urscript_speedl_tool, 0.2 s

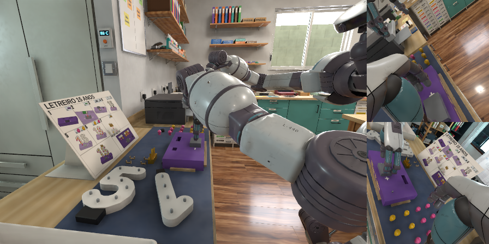R 112 136 1005, -1 100 0, -84 -1 -54, 119, tips 21 -13 152, 32 129 154, 9 124 155. L 57 241 708, -3 100 0, -14 0 -99, 76, tips 21 -9 153, 34 -106 155, 9 -107 154. Base. Camera 354, 0 27 96, 100 0 0

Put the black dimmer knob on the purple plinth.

speedl(in_tool([0.000, 0.000, 0.000, 0.00, 0.00, 0.00]), a=5) # right
rq_move(0) # right
set_thumb([0.000, 0.000, 0.000]) # right
set_index([0.000, 0.000, 0.000]) # right
set_middle([0.001, 0.011, 0.002]) # right
speedl(in_tool([0.000, 0.000, 0.000, 0.00, 0.00, 0.00]), a=5) # left
rq_move(91) # left
set_thumb([0.000, 0.000, 0.000]) # left
set_index([0.000, 0.000, 0.000]) # left
set_middle([0.000, 0.000, 0.000]) # left
set_base([0.000, 0.000, 0.00])
